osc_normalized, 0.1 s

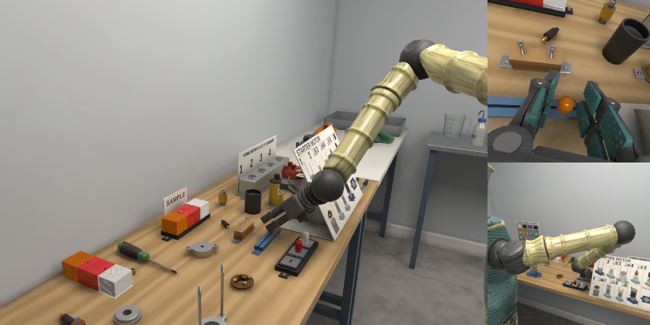R 700 -343 909, 71 -15 -68, -20 -98 1, 37. Camera 284 647 1435, 45 -84 -31, -88 -48 3

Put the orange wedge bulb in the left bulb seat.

[0.002, 0.003, 0.001, 0.000, 0.000, 0.000, 0.72]
